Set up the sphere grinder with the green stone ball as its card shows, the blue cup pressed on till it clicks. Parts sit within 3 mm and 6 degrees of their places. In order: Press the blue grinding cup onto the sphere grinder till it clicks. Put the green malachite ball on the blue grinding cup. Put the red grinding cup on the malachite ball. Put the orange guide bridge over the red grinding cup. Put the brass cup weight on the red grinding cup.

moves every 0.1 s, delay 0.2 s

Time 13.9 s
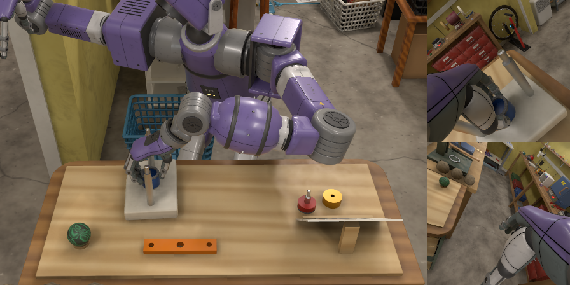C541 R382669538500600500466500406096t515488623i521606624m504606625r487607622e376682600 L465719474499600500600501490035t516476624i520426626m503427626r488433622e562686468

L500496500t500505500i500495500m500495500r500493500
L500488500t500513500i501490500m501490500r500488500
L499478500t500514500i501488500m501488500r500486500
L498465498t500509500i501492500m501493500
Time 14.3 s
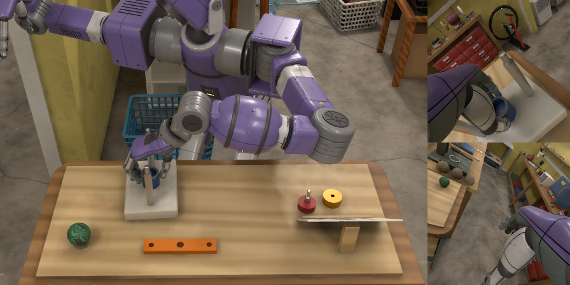C541 R382669538500600500466500406096t515488623i521606624m504606625r487607622e376683600 L465718474499600500600501490041t515479624i519422626m502423626r488428622e562685467

L495456495i501498500m501499500e490476499
L489454489500498500500i501502500
L483456483500495500500i501503499
L474467475500492500500i500502499
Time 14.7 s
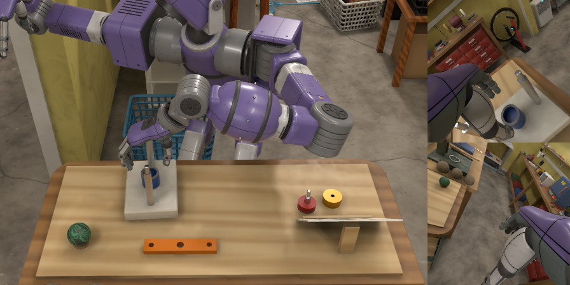C541 R382669538500600500466500406096t515488623i521606624m504606625r487607622e376683600 L464705473499600500600501490065t515492624i520411626m504413626r488414622e559679467

L468481468500490499500i500501500
L464497465500489499500
L464509464500489500500e465496500
L465519465499489500500e468500501
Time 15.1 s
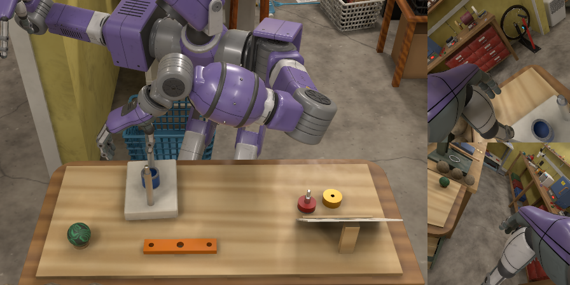C541 R382669538500600500466500406096t515488623i521606624m504606625r487607622e376683599 L455691463499600500600501500063t515492624i521414625m504414626r488414622e547671466

L466525465499488500500
L468531468499489500500
L471533471499490501500
L476533475499491501500
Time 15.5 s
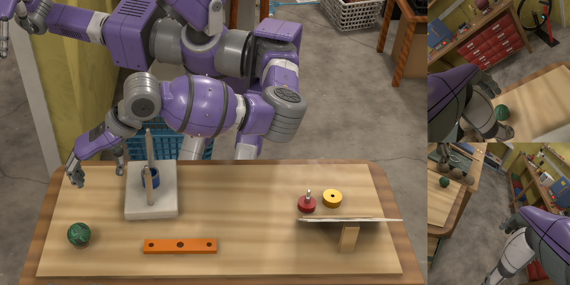C541 R382669538500600500466500406096t515488623i521606624m504606625r487607622e376683599 L440696449500600501599499516063t515492624i521415625m504414626r488414622e533670467

L482530481499493500500
L488527487499496500500
L492520492
L497511496
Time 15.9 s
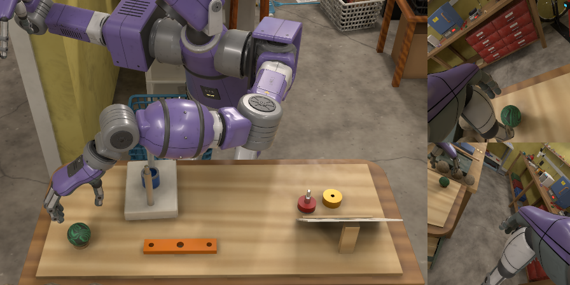C541 R382669538500600500466500406096t515488623i521606624m504606625r487607622e376683599 L431709439500600501596499528063t515492624i521415625m504414626r488414622e522676467

hold
hold
hold
L501514500t500498500i500501500m500501499r500503500
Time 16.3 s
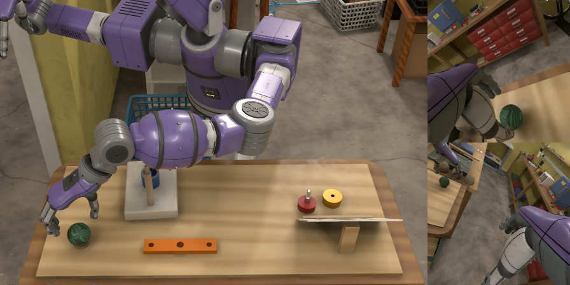C541 R382669538500600500466500406096t515488623i521606624m504606625r487607622e376683599 L429714436500600500596500529063t515492624i521415625m504414626r488414622e520679468

L501526501t500492500i500504500m500502499r500506500e506510498
L501530500t500497500i500502500m500502500r500502500
L500522500t500497500i500502500m500501500r500503500
L500514501t500489499i500507500m500504500
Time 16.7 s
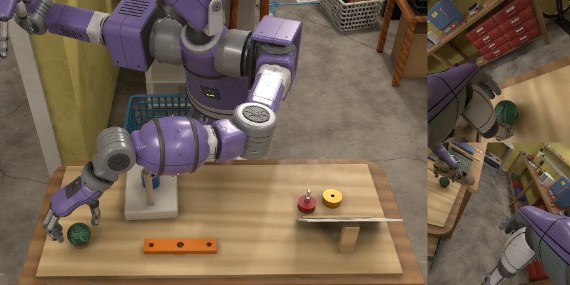C541 R382669538500600500466500406096t515488623i521606624m504606625r487607622e376683600 L429721437500600500596500529057t515488624i521417625m504416625r488418622e521681467

Lt500499500i500502500m500502500
Lt500496500i500503500m500502500r500504500
Lt499502500i500503500m500502500r500503500
Li500505500m500505500r500505500
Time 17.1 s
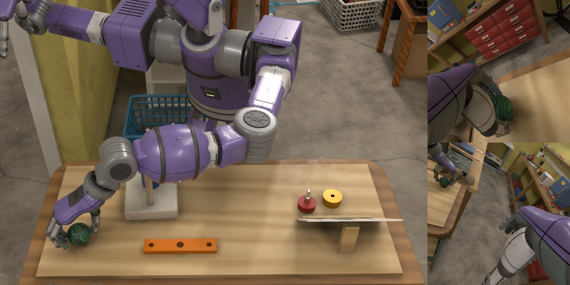C541 R382669538500600500466500406096t515488623i521606624m504606625r487607622e376683599 L429726437500600500596500529049t515484624i521421625m504419625r488420622e522684467

Li500501500r500505500
Lm500505500r500505500
Li500499500m500502500r500505500
Lt501491499i500506499m500502499r500502500
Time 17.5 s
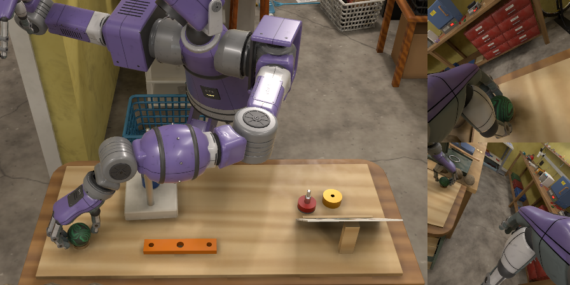C541 R382669538500600500466500406096t515488623i521606624m504606625r487607622e376683599 L429726437500600500596500529048t515486624i521423626m504423625r488426622e522684467

Lt502481497i500512498m500505498
Lt502474495i500515497m500507498r500499500
L500500500m500508498
Lt502475494i499516497m500509498r500501500
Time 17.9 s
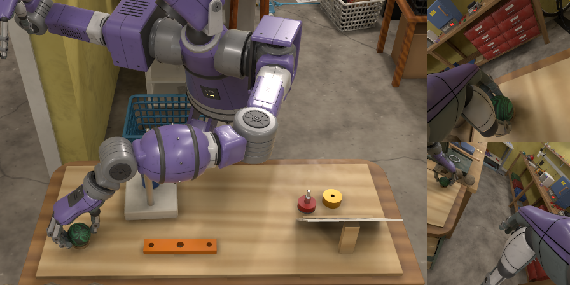C541 R382669538500600500466500406096t515488623i521606624m504606625r487607622e376683599 L429726437500600500596500529044t515482624i521424625m504423625r488429622e522684467

hold
hold
L501489501t501475494
L504477504
L511464511500502500500
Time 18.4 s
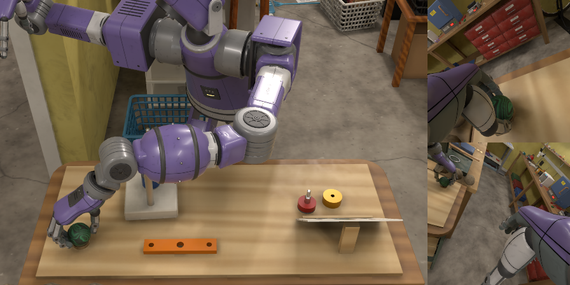C541 R382669538500600500466500406096t515488623i521606624m504606625r487607622e376683599 L429726437500600500596500529043t515482624i521424625m504424625r488430622e522684467

L519458519500504500500
L526456526500506500500e528476497
L529459529500506500500
L531462532500507500500
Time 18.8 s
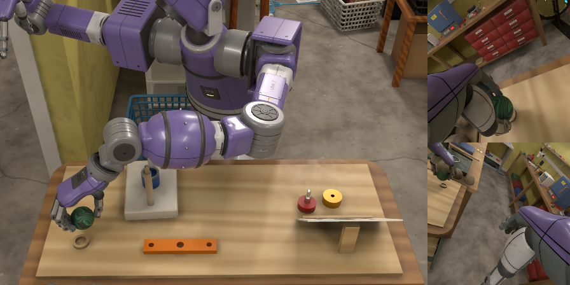C541 R381669538500600500466500406096t515488623i521606624m504606625r487607622e376683599 L433713441500600500596500526043t515482624i521424625m504423625r488430622e527679466

L532467533501507500500
L535471535501507499500
L536477537501507499500e532490503
L537489538501507500500e535494504
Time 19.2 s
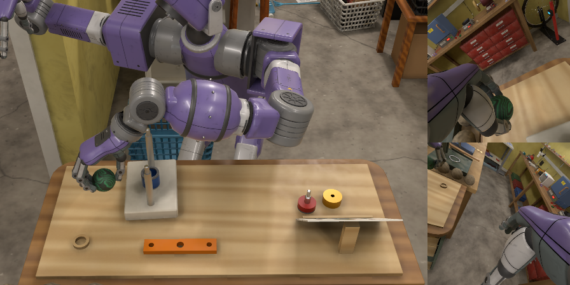C541 R382669538500600500466500406096t515488623i521606624m504606625r487607622e376683600 L445698454500600499598501517043t515482624i521424625m504423625r488430622e540671466

L536503537501506500500
L527519528
L517530518501502499500
L508530508
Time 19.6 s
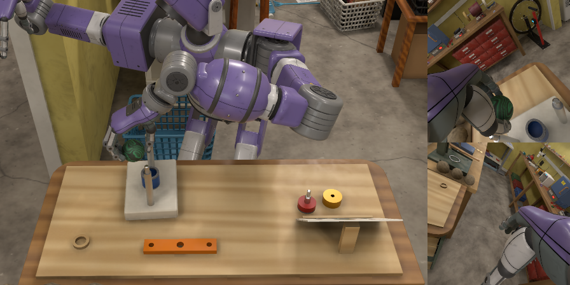C541 R382669538500600500466500406096t515488623i521606624m504606625r487607622e376683599 L460693469500600500600500508043t515482624i521424625m504423625r488430622e554670468

L503523503500501500500
L501512501
hold
hold
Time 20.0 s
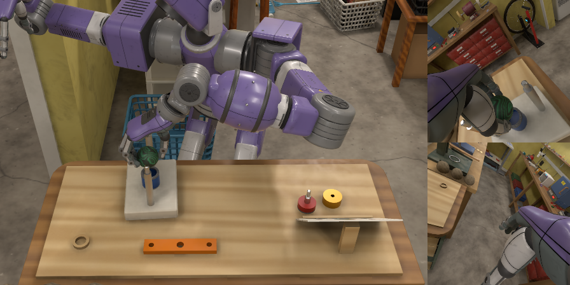C541 R382669538500600500466500406096t515488623i521606624m504606625r487607622e376683599 L464705474500600500600500507043t515482624i521424625m504423625r488430622e560676468

hold
L500506501
L501512501
L501514501
L501509500
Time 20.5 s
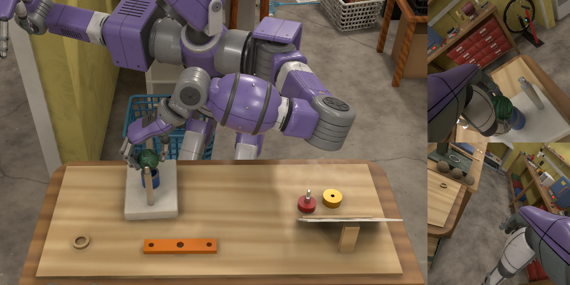C541 R382669538500600500466500406096t515488623i521606624m504606625r487607622e376683599 L464706474500600500600500506043t515482624i521424625m504423625r488430622e560677468

L500505500
L500502500
hold
hold
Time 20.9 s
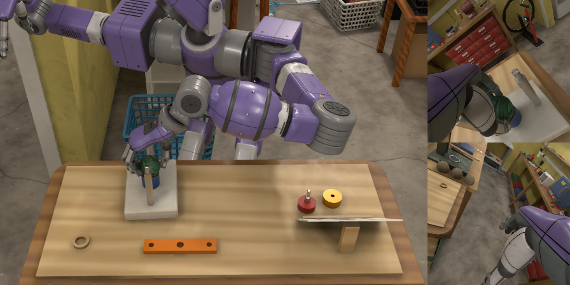C541 R382669538500600500466500406096t515488623i521606624m504606625r487607622e376683599 L465711474500600500600500506043t515482624i521424625m504423625r488430622e561679468

L500500500t501481496i499512498m501507499
Lt500494499i500504499m500502499
L500499500t500501500i500499500m500499500r500499500
L500498500t500501500i500499500m500499500r500498500
Lt500502500i500498500m500498500r500497500
L500496500t500501500i500499500m500499500r500498500
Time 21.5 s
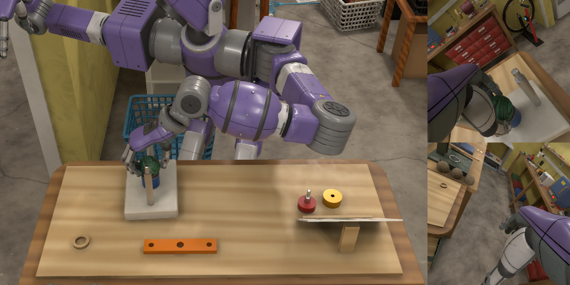C541 R382669538500600500466500406096t515488623i521606624m504606625r487607622e376683599 L465711474500600500600500506046t514483624i521422625m504422625r488429622e561679468

L501487500t500504500i500497500m500496500r500496500e500490501
L504476500t500507500i500494500m500494500r500488500
L518469498500501500500i500495500m500496500
L534469495500503500500
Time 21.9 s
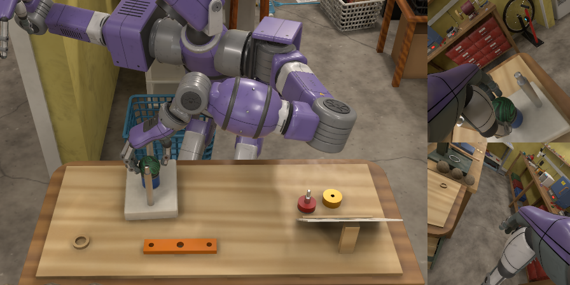C541 R382669538500600500466500406096t515488623i521606624m504606625r487607622e376683599 L465707474500600500600500506052t514486624i521420625m504419625r488425622e561678468

L549478492500505500500t501501500
L555489492500507500500t501497500i500503500m500503500r500502500
L557499492501508499500t501492500m500502500r500503500e547511522
L557504491501509499500t500497500i500502500r500502500e545512524
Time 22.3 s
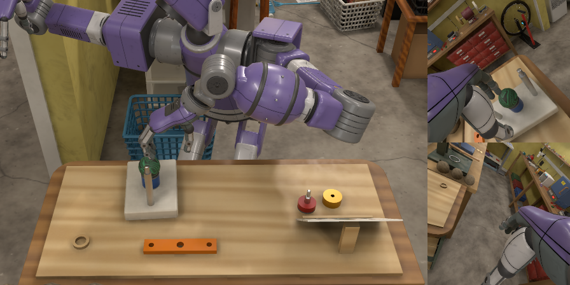C541 R382669538500600500466500406096t515488623i521606624m504606625r487607622e376683599 L480697472500600499600500501060t515491624i521416625m504416625r488415622e571675471

L557508491500510499500t500493500i500504500m500502500r500501500e542512527
L558511491500510500500t500502500i500501500m500501500e539512530
L558513492500510499500e537511532
L556514492501510499500e531507530
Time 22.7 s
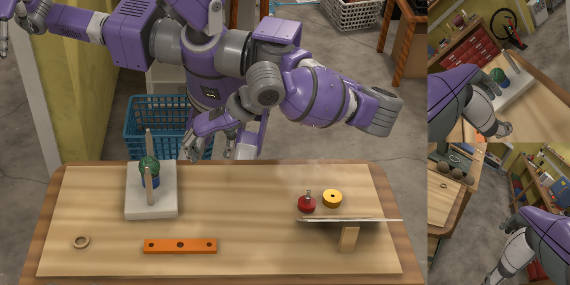C541 R382669538500600500466500406096t515488623i521606624m504606625r487607622e376683599 L503699469500600499599500488050t515484624i521420625m504419625r488418622e589680481

L556515491501510499500i500499500
L555517491500509499500
L555518492500509499500
L555519492500509499500
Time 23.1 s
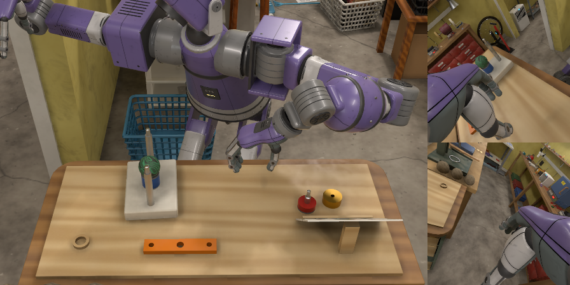C541 R382669538500600500466500406096t515488623i521606624m504606625r487607622e376683599 L526704466499600500597501475053t515488624i521419625m504419625r488418622e603683495

L549518493500507500500
L541518494500506499500
L531515495500504499500
L521512496500503499500
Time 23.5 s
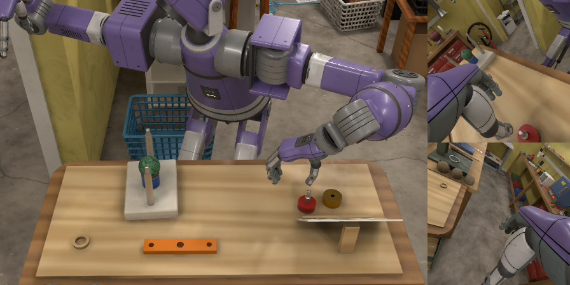C541 R382669538500600500466500406096t515488623i521606624m504606625r487607622e376683599 L548712463499600500593501464054t515488624i521419625m504419625r488418622e610685506

L510507498
hold
L500500500
hold
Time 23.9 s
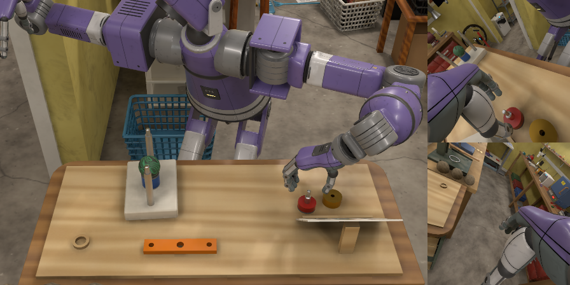C541 R382669538500600500466500406096t515488623i521606624m504606625r487607622e376683599 L555716462500600500592500461054t515488624i521419625m504419625r488418622e612685510

L500502500r500501500
L500510500
L499520500t500497500i500503500m500503500r500503500
L499525500t500494500m500502500
L500527500t500498500i500502500m500502500
